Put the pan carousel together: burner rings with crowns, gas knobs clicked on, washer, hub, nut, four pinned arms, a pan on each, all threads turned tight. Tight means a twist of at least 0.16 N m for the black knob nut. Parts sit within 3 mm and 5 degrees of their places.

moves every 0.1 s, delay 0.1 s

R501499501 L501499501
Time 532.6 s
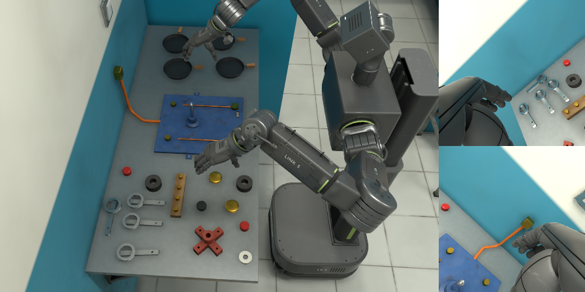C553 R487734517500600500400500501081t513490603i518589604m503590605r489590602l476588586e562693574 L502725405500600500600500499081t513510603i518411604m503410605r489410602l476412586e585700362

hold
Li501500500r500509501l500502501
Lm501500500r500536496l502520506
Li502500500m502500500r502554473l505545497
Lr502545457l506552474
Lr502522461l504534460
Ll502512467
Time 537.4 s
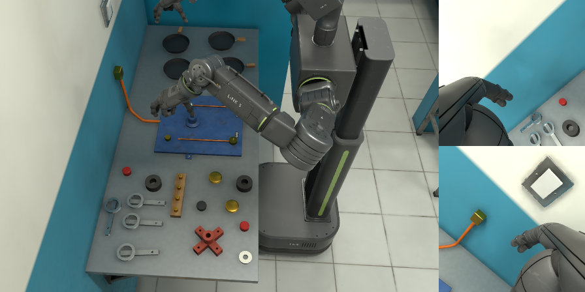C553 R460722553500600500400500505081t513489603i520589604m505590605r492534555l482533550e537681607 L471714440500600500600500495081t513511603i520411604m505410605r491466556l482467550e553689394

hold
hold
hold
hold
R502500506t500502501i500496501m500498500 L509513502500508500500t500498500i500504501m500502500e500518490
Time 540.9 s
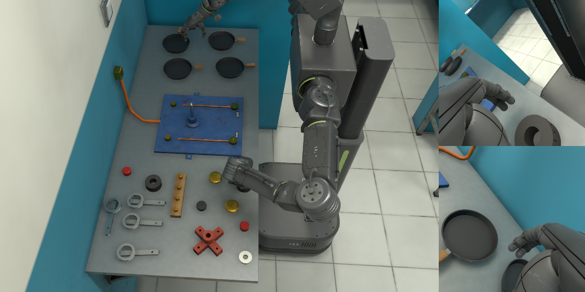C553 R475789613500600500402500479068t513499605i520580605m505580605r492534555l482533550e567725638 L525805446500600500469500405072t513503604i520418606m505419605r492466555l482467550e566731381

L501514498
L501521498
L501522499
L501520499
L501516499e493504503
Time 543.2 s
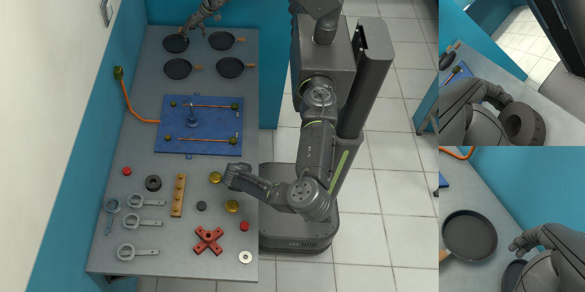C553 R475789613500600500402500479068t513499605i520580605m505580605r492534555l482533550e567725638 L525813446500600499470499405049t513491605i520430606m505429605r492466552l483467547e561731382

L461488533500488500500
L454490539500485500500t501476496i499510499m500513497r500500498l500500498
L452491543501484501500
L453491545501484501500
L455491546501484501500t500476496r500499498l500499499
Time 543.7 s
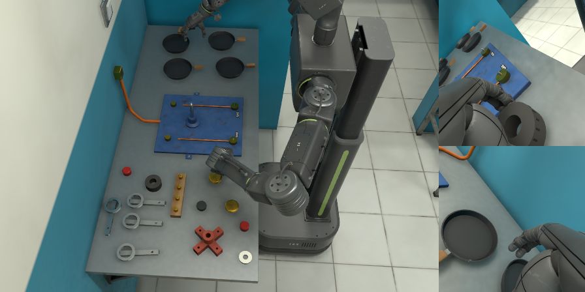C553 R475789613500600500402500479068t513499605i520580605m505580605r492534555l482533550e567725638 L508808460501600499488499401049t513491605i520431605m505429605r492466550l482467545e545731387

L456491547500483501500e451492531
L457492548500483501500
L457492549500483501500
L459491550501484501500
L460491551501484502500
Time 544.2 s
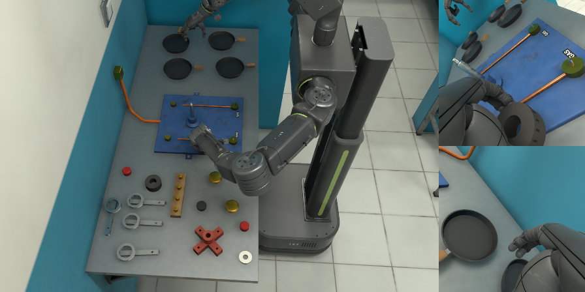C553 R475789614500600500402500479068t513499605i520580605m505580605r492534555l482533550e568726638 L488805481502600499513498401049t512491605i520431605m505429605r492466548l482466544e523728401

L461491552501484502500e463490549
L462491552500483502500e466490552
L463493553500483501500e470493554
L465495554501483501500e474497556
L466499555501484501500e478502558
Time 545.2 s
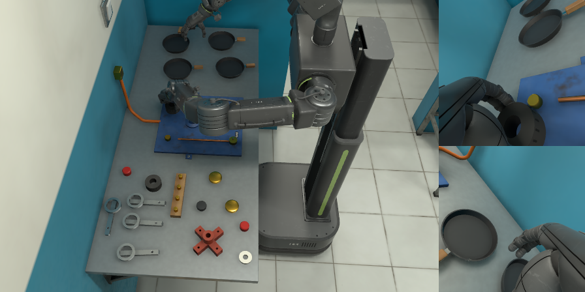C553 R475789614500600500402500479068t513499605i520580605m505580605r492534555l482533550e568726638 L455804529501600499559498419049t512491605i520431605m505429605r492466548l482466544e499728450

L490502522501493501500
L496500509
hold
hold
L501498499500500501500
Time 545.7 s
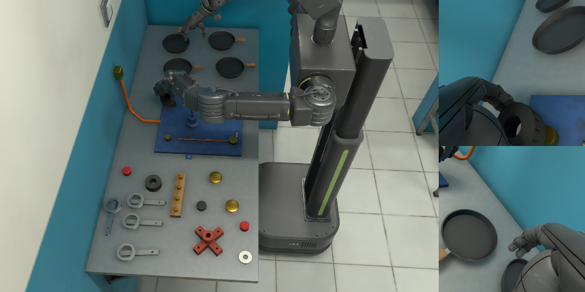C553 R475789614500600500402500479068t513499605i520580605m505580605r492534555l482533550e568726638 L450805539501600500567499426049t512491605i520431605m505429605r492466548l482466544e499731462

hold
hold
L510502501
L517505502t502477496r500499499l500499499
L518508502e501509495
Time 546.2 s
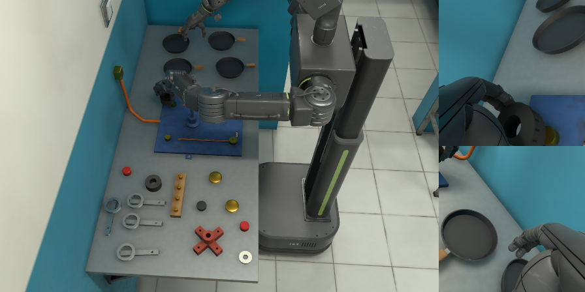C553 R475789614500600500402500479068t513499605i520580605m505580605r492534555l482533550e568726638 L450805539500600499567499426049t512491605i520431605m505429605r492466548l482466544e499731462

L512509501
L506510499
L503510499
L502510499
L502510499
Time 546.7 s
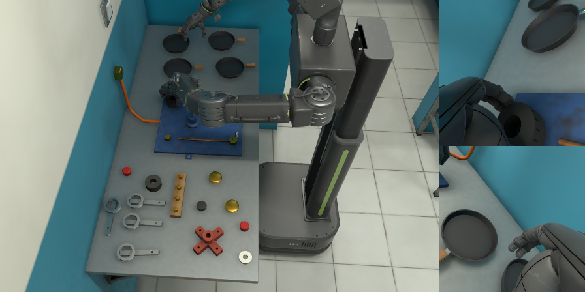C553 R475789614500600500402500479068t513499605i520580605m505580605r492534555l482533550e568726638 L455810540500600499567500426049t513491605i520431605m505429605r492465547l482465543e499735461

L501506499
L501502499
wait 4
L502499498
hold
hold
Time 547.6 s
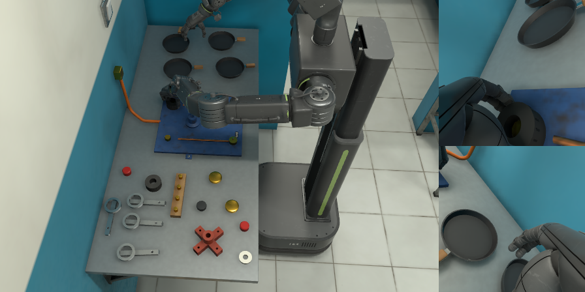C553 R475789614500600500402500479068t513499605i520580605m505580605r492534555l482533550e568726638 L455813540500600499567499426049t513491605i520431605m505429605r492465547l482465543e500737462

L502499499
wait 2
L502500499t501482497i499508499m501510498r500499500
Lt500494500i500503500m500503500
Lt500501500i500499500m500499500r500501500
Lt500501500i500499500m500499500r500501500
Lt500502500i500498500m500499500
Lt500502500i500498500m500498500
Lt500506500i500494500m500495500r500500501l500500501
Lt500510500i500490500m500489500r500501503
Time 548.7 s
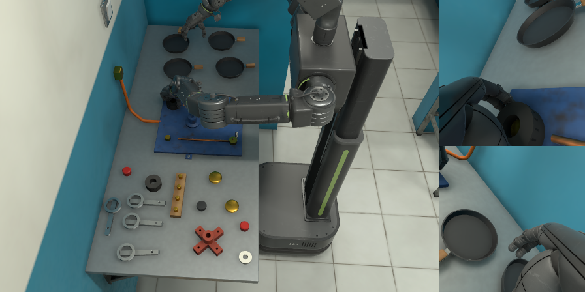C553 R475789614500600500402500479068t513499605i520580605m505580605r492534555l482533550e568726638 L455813540500600499567499426055t512494605i520427605m505426605r492465547l482465543e500737461

Li500492500m501492500l500501503
Lt500505500m501496500r500501506l501503504
L501497498m501501500l501502505
L501487497m500501500
L500476494
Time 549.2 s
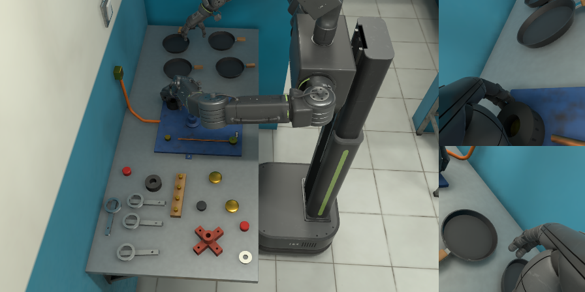C553 R475789614500600500402500479068t513499605i520580605m505580605r492534555l482533550e568726638 L455813540500600499567499426073t512504605i520419605m506418606r492466553l482468548e500737461

L499476483501501501500r500500502l500500501
L498482469501503500500l500500501
L495491453500504500500e502488461
L494496443500505500500
L493499437500505500500
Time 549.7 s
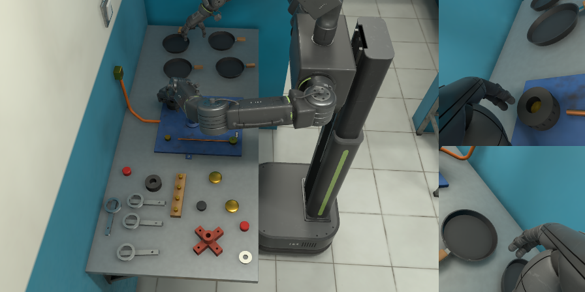C553 R475789614500600500402500479068t513499605i520580605m505580605r492534555l482533550e568726638 L454805528499600500565500424073t512503605i520419605m505418606r492466556l482468549e499731451

L494499436500505500500
L493499436500505500500
L494499436500505499500
L493499435500505499500e517505459
L493499435499505500500
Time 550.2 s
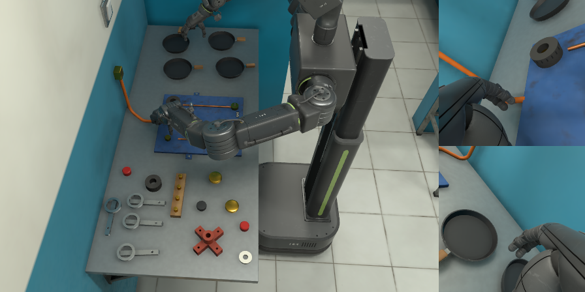C553 R475789614500600500402500479068t513499605i520580605m505580605r492534555l482533550e568725638 L450805500500600500558500419073t512503605i520419605m505418606r492466556l482468550e505730429

L493499435499505500500
L494499435500505500500
L493499435500506500500
L493500435500506500500e517511478
L493500436500506500500
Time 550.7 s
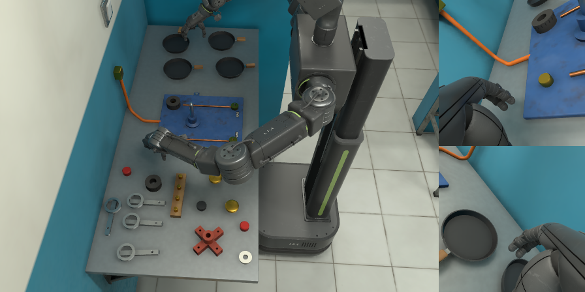C553 R475789614500600500402500479068t513499605i520580605m505580605r492534555l482533550e568726638 L447805471500600500552500414073t512503605i520419605m505418606r492466556l482468550e514735412

L494500439499505500500
L494499447499504500500
L496499458499503500500
L498499474500502500500
hold
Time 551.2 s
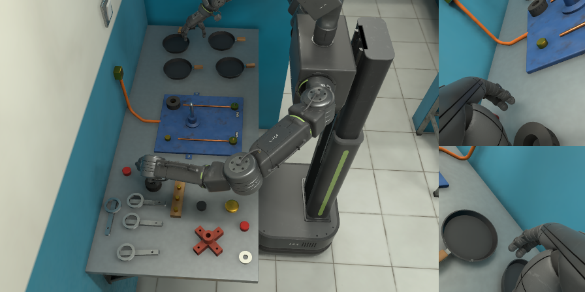C553 R475789613500600500402500479068t513499605i520580605m505580605r492534555l482533550e568726638 L444805447500600500546500411073t512503605i520419605m505418606r492466556l482468550e520739406

hold
L501500500
hold
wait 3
L501499501
hold
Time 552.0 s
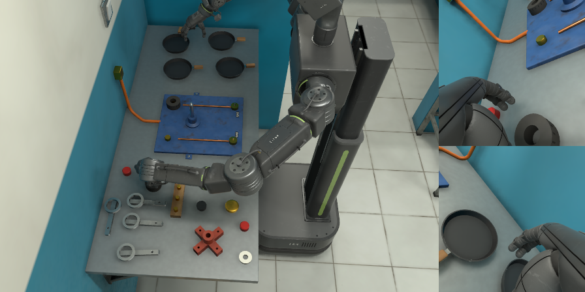C553 R475789613500600500402500479068t513499605i520580605m505580605r492534555l482533550e568726638 L444805446500600500546500411073t512503605i520419605m505418606r492466556l482468550e520739406

hold
hold
L501507499
L500515499
L500522499
L500523499
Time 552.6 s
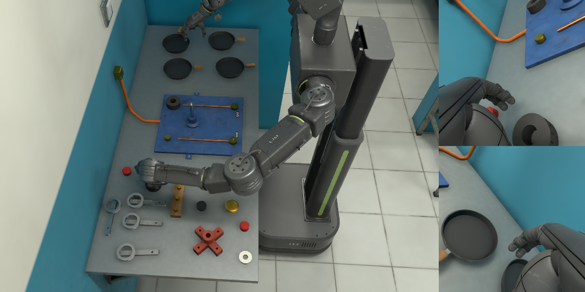C553 R475789614500600500402500479068t513499605i520580605m505580605r492534555l482533550e568726638 L444807446500600500546500411073t512503605i520419605m505418606r492466556l482468550e520740406

L501521500
L502516500e495506507
L501509500e497502505
L501504500
hold
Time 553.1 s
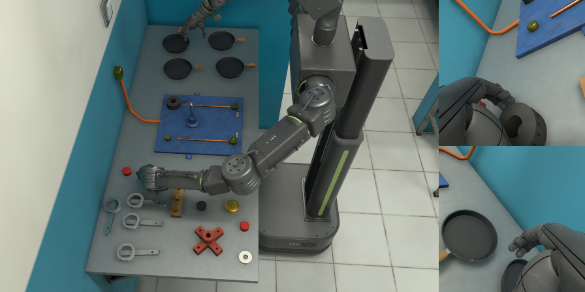C553 R475789613500600500402500479068t513499605i520580605m505580605r492534555l482533550e568726638 L443816446500600500546500411073t512503605i520419605m505418606r492466556l482468550e519744409

hold
R501499499
Lt500498500i500502500m500502500
Lt500492500i500508500m500508500
Lt500489500i500511500m500511500
Lt500489500i500511500m500512500
Lt500490500i500510500m500511500
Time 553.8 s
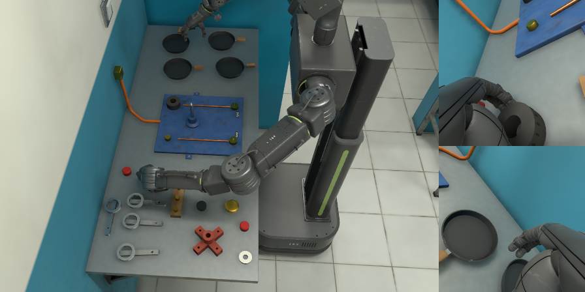C553 R475789613500600500402500479068t513499605i520580605m505580605r492534555l482533550e568726638 L443816446500600500546500411056t512495605i520427605m505427606r492466556l482468550e519744409

Lt500496500i500501500m500502499
Lt501487500i499504500m500504499r500500498l500499499
Lt502478497i499507499m500508497l501500498
L501497500t502477497i499509499m500510498r500500497
L501488503t501477496i499512498m500512497l501500498
L502478508i499513498m500513497r500500498l500500498
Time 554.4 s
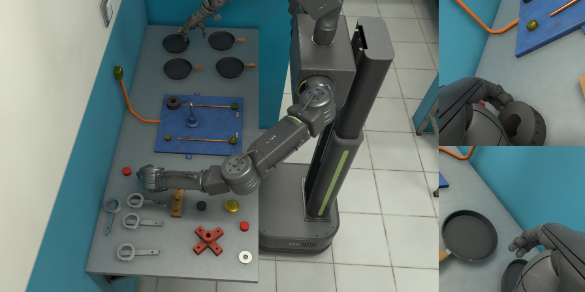C553 R475789613500600500402500479068t513499605i520580605m505580605r492534555l482533550e568726638 L443816446500600500546500411049t513491605i520430605m505429605r492466553l483467548e519744409

L503476521m500513498r500500498l500500498
L505481535i499512499r500500498l500500498
L505487550
L505490559t502476496r499500498l500499498e483490518
L506492563e481489522
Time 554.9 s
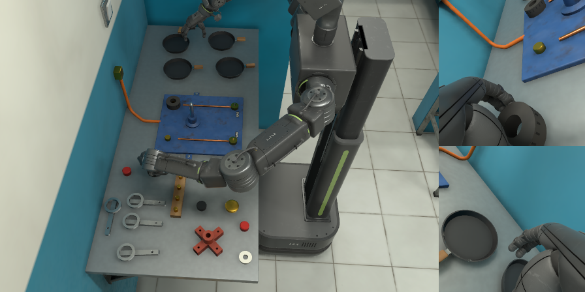C553 R475789613500600500402500479068t513499605i520580605m505580605r492534555l482533550e568726638 L444808459500600500546500411049t512492605i521431605m505430605r492467551l483467545e518740409

L507492564r500500498
L507492563
L506491561
L506492553t501477496r500499499l500499499e483492530
L505494542e486493526
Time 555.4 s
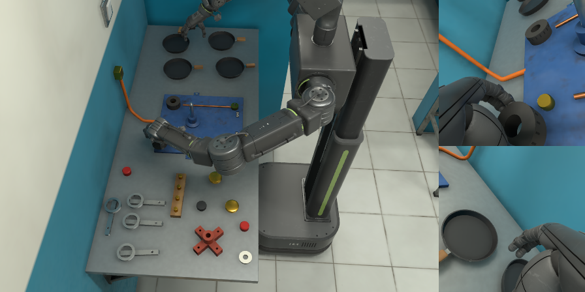C553 R475789613500600500402500479068t513499605i520580605m505580605r492534555l482533550e568726638 L446806488500600500546500411049t513492605i521431605m505430605r492467549l482466544e509736420

L503495525
hold
L502497502r499499499
L502499499
hold
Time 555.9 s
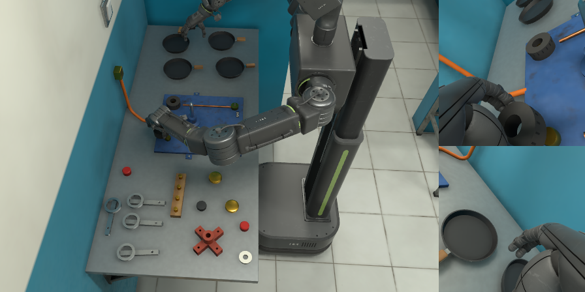C553 R475789613500600500402500479068t513499605i520580605m505580605r492534555l482533550e568726638 L447805497500600500546500411049t513492605i521431605m505430605r492465547l482465543e506734427

hold
hold
L510502498
L517506496
L517509496
L512510497
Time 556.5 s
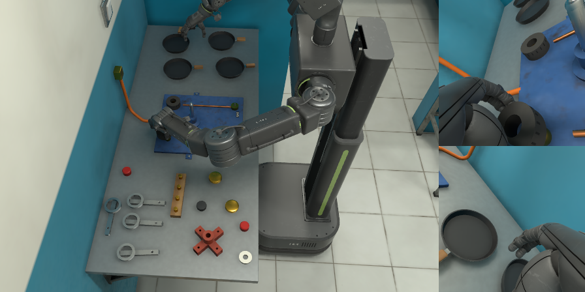C553 R475789614500600500402500479068t513499605i520580605m505580605r492534555l482533550e568726638 L450806496500600500546500411049t512492605i521431605m505430605r491465547l482465543e506733425

L506511499
L503510499
L501510499
L501510499
hold
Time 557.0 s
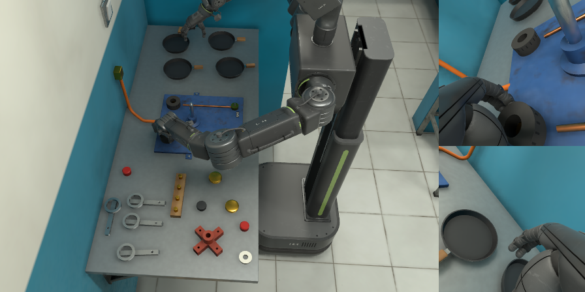C553 R475789614500600500402500479068t513499605i520580605m505580605r492534555l482533550e568726638 L452812496500600500546500411048t513491605i521431605m505430605r491465547l482465543e507736424

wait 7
L501499498t501488499i499506500m500506499
Lt500499500i500501500m500501500
Lt500501500i500499500m500499500
Lt500502500i500499500m500499500
Lt500502500i500498500m500498500
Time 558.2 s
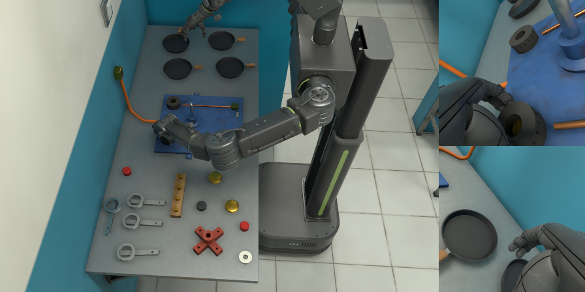C553 R475789614500600500402500479068t513499605i520580605m505580605r492534555l482533550e568726638 L452813496500600500546500411052t513493605i521429605m505428606r491465547l482465543e507737425

Lt500503500i500498500m500498500
Lt500508500i499492500m500492500r500501503l500500502
Ll500501503
Lt500505500m500495500r500501506l500502505
hold
L502493499l500500503
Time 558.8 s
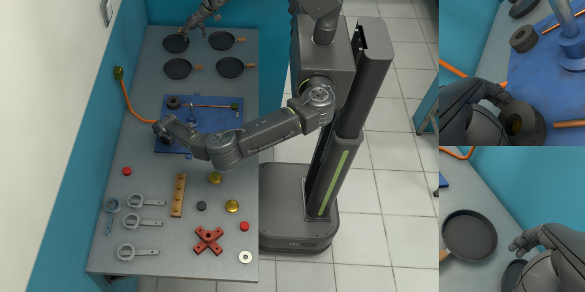C553 R475789614500600500402500479068t513499605i520580605m505580605r492534555l482533550e568726638 L452813495500600500546500411068t513501605i520420606m505420606r491466552l482467547e507737425

L504480498r500500502l501500501e501485495
L510474492r500500502l501500501
L520479482l500500501
L532488470l500500501
L541495461l500500501
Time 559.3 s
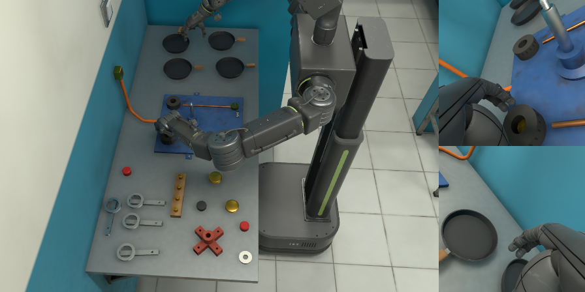C553 R475789614500600500402500479068t513499605i520580605m505580605r492534555l482533550e568726638 L457806492500600500546500411069t513501605i520420605m505420606r491466555l482467549e509731420

L547498455e534490454
L551499454e538492455
L551499453
L551499454
L551500454
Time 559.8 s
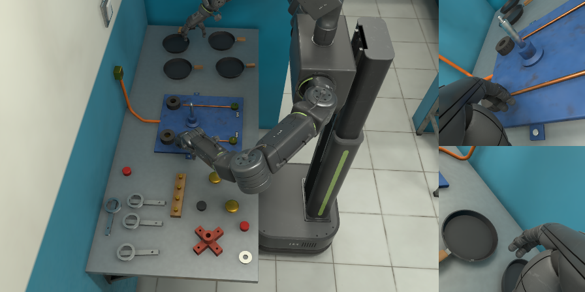C553 R475789613500600500402500479068t513499605i520580605m505580605r492534555l482533550e568726638 L477805472499600500546501411069t513501605i520420605m505420606r491466555l482467550e524727400

L551500454
L547500457
L540500464
L528500474
L515500486
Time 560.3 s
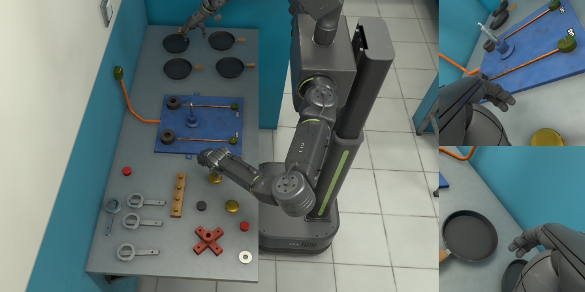C553 R475789613500600500402500479068t513499605i520580605m505580605r492534555l482533550e567726638 L497805454499600500546501411069t513501605i520420605m505420606r491466555l482467550e551729385

hold
hold
L501500500
hold
L502504499t500498500i500501500
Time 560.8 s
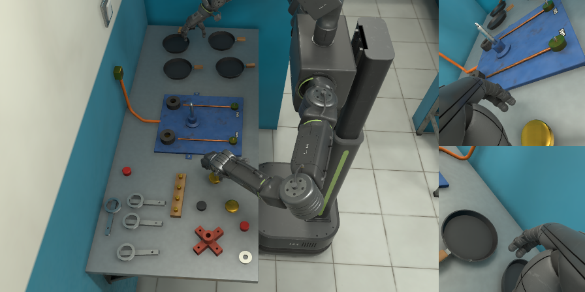C553 R475789613500600500402500479068t513499605i520580605m505580605r492534555l482533550e567726638 L499805452500600500546500411069t513501605i520420605m505420606r491466555l482467550e556729383

L501511499t500494501i500503501m500503500
L500519499t500499500i500501500m500502500
L500523499499501500500t500497500i500501500
L501523500t500490500i500505500m500504499r500500498l500500499
L501519500t500500499i500501500m500501500r501500500l501500500e493508503
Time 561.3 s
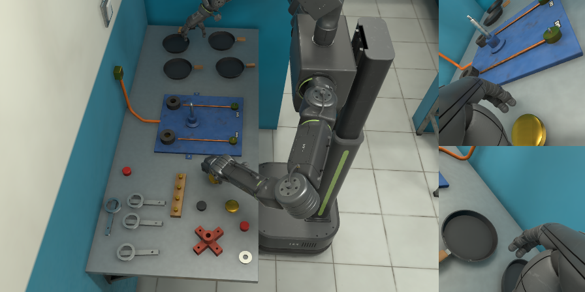C553 R475789613500600500402500479068t513499605i520580605m505580605r492534555l482533550e567726638 L499812452500600500545500411063t513498605i520422606m505422606r491466555l482467550e553730384

L501513500500500501500t500494500i500503500m500505500
L501507499t500505499i500499499m500499500r500500501
hold
L501500500
Lt500502500i500499500
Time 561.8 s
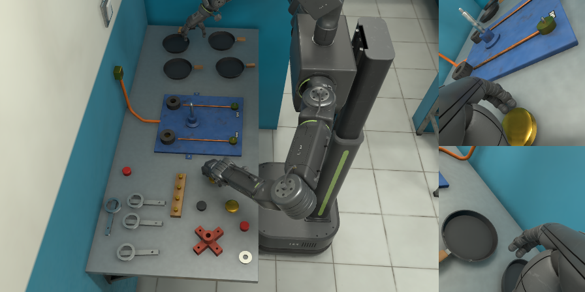C553 R475789613500600500402500479068t513499605i520580605m505580605r492534555l482533550e567725638 L499816452500600500545500411060t513497604i520424605m505424605r492466555l483467550e551733385

hold
Lt500493500i500507500m500506500
Lt500487500i500513500m500511500
Li500513500m500512500
Lt500489500i500511500m500512500
Lt500496500i499501500m500500499
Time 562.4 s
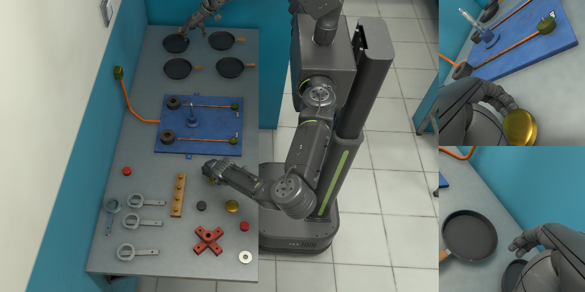C553 R475789613500600500402500479068t513499605i520580605m505580605r492534555l482533550e567725638 L499816452500600499545500411043t513489604i520434605m505433605r492466555l483467550e551733385

Lt501487498i499504499m500502498r500500498l500500498
Lt502477496i499507499m500506498
Li499510498m500508498r500500497
L500493501t502478495i499514498m500512498l500500498
L498483503t502478495r500500498
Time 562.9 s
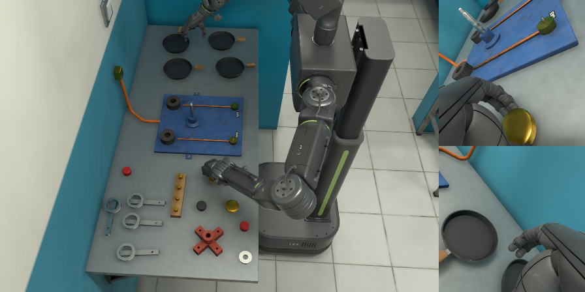C553 R475789613500600500402500479068t513499605i520580605m505580605r492534555l482533550e567725638 L499816452500600499545500411040t513486604i520433605m505433605r492466553l482467548e551733385

L490477511r500500498l501500498
L479480523r500500498l501499498
L469486536
L462490545r500500498l500500498
L460492550e443498533
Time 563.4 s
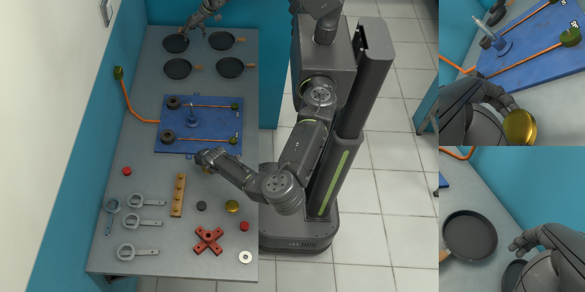C553 R475789613500600500402500479068t513499605i520580605m505580605r492534555l482533550e567725638 L491809461500600499545499411040t513486605i521435605m505434605r492466550l483466545e545732387

L461492553
L463492555r500499499l500499499
L464491557
L466492558
L468492558
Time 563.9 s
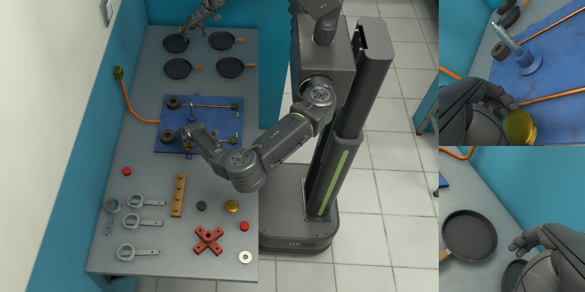C553 R475789613500600500402500479068t513499605i520580605m505580605r492534555l482533550e568726638 L473806485500600499545499411040t513486605i521435605m505434605r492466548l482466543e521732404

L470493560r500499499l500499499e464503554
L472493560e468501556
L475494562e472503559
L477494562e477505560
L479495563r499499499e482507562
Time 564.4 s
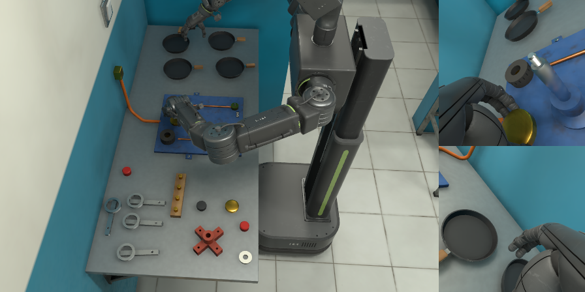C553 R475789614500600500402500479068t513499605i520580605m505580605r492534555l482533550e568726638 L460804512500600499545499411040t513486605i521435605m505434605r492465547l482465543e505733427

L481495563e486508565
L485495558
L489495550
L493497534
L497498518
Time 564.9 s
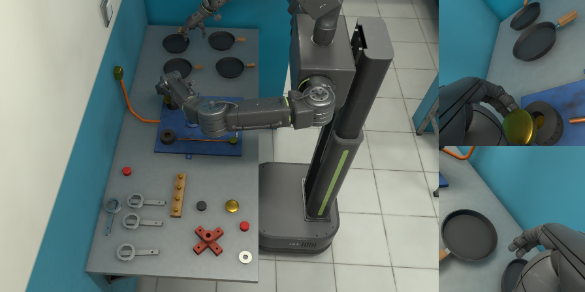C553 R475789614500600500402500479068t513499605i520580605m505580605r492534555l482533550e568726638 L452802538500600499545499411040t513486605i521435605m505434605r491464547l482465542e499736454

hold
hold
hold
hold
L508504498501499500500
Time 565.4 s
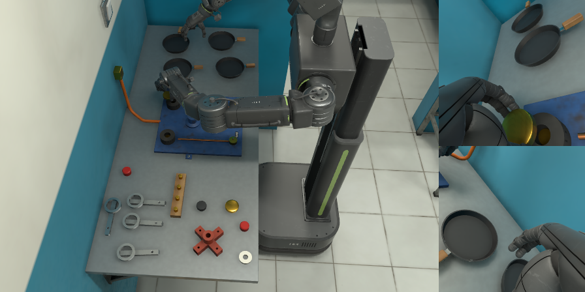C553 R475789613500600500402500479068t513499605i520580605m505580605r492534555l482533550e568726638 L452802540500600499545500411040t513487605i521435605m505434605r491464547l482465542e500737459

L513509498
L513512498
L508512499
L503512499
L502511499
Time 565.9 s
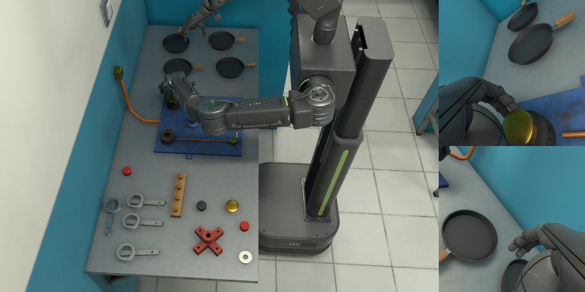C553 R475789614500600500402500479068t513499605i520580605m505580605r492534555l482533550e568726638 L455806540500600500546500411040t513487605i521435605m505434605r491464547l482465542e500738457

L501507499
hold
hold
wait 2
L501501499t501488498i499506499m500505499
Lt500499500i500499500m500500501
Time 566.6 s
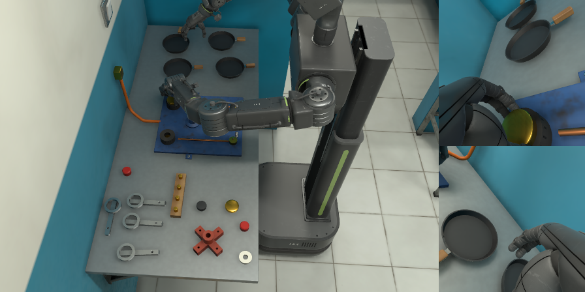C553 R475789614500600500402500479068t513499605i520580605m505580605r492534555l482533550e568726638 L455809540500600500546501411040t513487605i521435605m505434605r491464547l482465542e500740458

Lt500501500m500499500
Lt500501500i500498500m500498500
Lt500501500i500498500m500497500
Lt500502500i500497500m500496501
Lt500508500i500492500m500489501r500501503l500501503
Lt500510499i500491500m500484500
